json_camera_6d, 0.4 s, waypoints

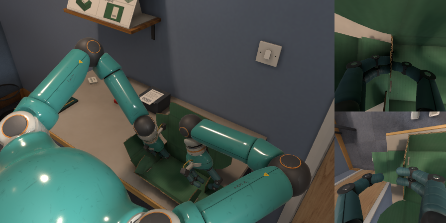R 127 248 932, 24 87 42, -75 -11 66, 24, tips 0 -21 129, 12 20 130, -12 20 130. L -32 172 1151, 19 53 83, 78 43 -46, 0, tips 0 9 129, 12 -6 129, -12 -5 131. Base. Camera 871, 2 -79 -61
{"right": {"position": [0.127, 0.248, 0.932], "rotation": [-0.620, 0.475, -0.625, -0.746, -0.110, 0.657], "gripper": 0.024, "thumb": [0.000, -0.021, 0.129], "index": [0.012, 0.020, 0.130], "middle": [-0.012, 0.020, 0.130]}, "left": {"position": [-0.032, 0.172, 1.151], "rotation": [0.593, -0.735, 0.328, 0.781, 0.428, -0.455], "gripper": 0.000, "thumb": [0.000, 0.009, 0.129], "index": [0.012, -0.006, 0.129], "middle": [-0.012, -0.005, 0.131]}, "base": [0.000, 0.000, 0.000]}

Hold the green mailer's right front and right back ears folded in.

{"right": {"position": [0.130, 0.269, 0.945], "rotation": [-0.620, 0.473, -0.626, -0.746, -0.110, 0.656], "gripper": 0.024, "thumb": [0.000, -0.022, 0.129], "index": [0.012, 0.020, 0.130], "middle": [-0.012, 0.020, 0.130]}, "left": {"position": [-0.032, 0.176, 1.152], "rotation": [0.599, -0.730, 0.330, 0.778, 0.432, -0.456], "gripper": 0.000, "thumb": [0.000, -0.003, 0.118], "index": [0.012, 0.005, 0.124], "middle": [-0.012, 0.009, 0.121]}, "base": [0.000, 0.000, 0.000]}
